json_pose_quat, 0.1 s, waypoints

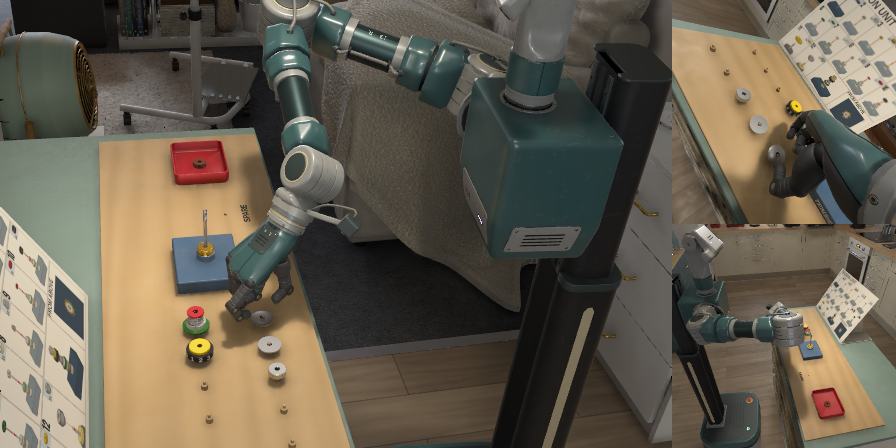R 431 79 32, -1 0 -100, 81 58 -1, 26, tips 16 18 107, 17 76 107, 6 43 74, -10 40 66, -22 39 60. Base. Camera 504 1054 894, -14 -80 -58, -99 13 7
{"arm": {"position": [0.431, 0.079, 0.032], "rotation": [0.003, -0.458, -0.889, 0.002], "gripper": 0.026, "thumb": [0.016, 0.018, 0.107], "index": [0.017, 0.076, 0.107], "middle": [0.006, 0.043, 0.074], "ring": [-0.010, 0.040, 0.066], "little": [-0.022, 0.039, 0.060]}, "base": [0.000, 0.000, 0.000]}

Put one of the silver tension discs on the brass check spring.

{"arm": {"position": [0.430, 0.079, 0.013], "rotation": [0.003, -0.466, -0.885, 0.001], "gripper": 0.019, "thumb": [0.017, 0.023, 0.106], "index": [0.017, 0.071, 0.107], "little": [-0.021, 0.039, 0.060]}}
